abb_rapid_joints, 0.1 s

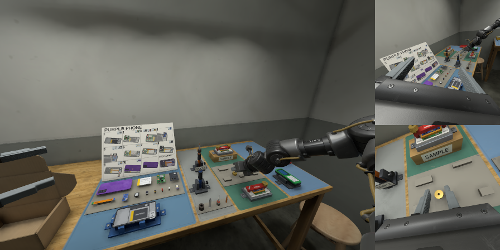R joints -38 119 14 112 -24 -23 -43, 584 -522 52, 71 -12 -69, -20 -98 -4, 35. L joints 57 53 -16 120 -53 10 -108, 534 204 310, 46 -88 -7, -84 -41 -36, 110. Torso joints 589. Base. Camera 137 -36 509, 88 -36 -31, -38 -92 0
T_ROB_R: MoveAbsJ [-38.4,118.7,13.5,111.6,-23.7,-23.1,-43.1], vmax, fine, tool0;
T_ROB_R: g_MoveTo 34.8;
T_ROB_L: MoveAbsJ [56.8,53.0,-15.8,120.4,-52.9,9.9,-107.9], vmax, fine, tool0;
T_ROB_L: g_MoveTo 110.0;
Set_torso [589.2];
Set_base [0.0,0.0,0.0];

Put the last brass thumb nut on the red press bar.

T_ROB_R: MoveAbsJ [-38.8,118.0,13.1,111.5,-20.8,-23.8,-49.7], vmax, fine, tool0;
